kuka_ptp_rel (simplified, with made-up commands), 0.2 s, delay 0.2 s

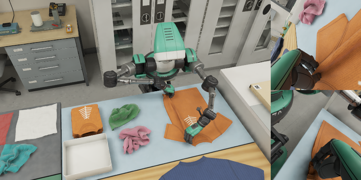R joints 134 55 -102 141 116 -47 -12, 317 -13 815, -9 2 -100, -5 100 2, 0, tips 12 49 120, 18 56 125, 3 57 124, -13 53 122, -28 54 109. L joints 109 14 -73 46 102 -67 -64, 739 11 816, 26 -2 -97, -5 100 -4, 0, tips 17 -43 122, 23 -58 125, 4 -58 124, -12 -54 122, -28 -57 109. Torso joints 77. Base. Camera 1444 -477 2077, -69 13 -71, 19 98 -1

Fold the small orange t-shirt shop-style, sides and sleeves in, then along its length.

R: PTP_REL {A1 0.13, A2 -0.08, A3 0.24, A4 -0.06, A5 0.25, A6 -0.13, A7 0.09}
R: SET_middle({middle_x -0.4, middle_y -0.9, middle_z -0.3})
L: PTP_REL {A1 0.20, A2 0.18, A3 0.09, A4 0.21, A5 0.01, A6 -0.24, A7 0.15}
L: GRIP(0.0)
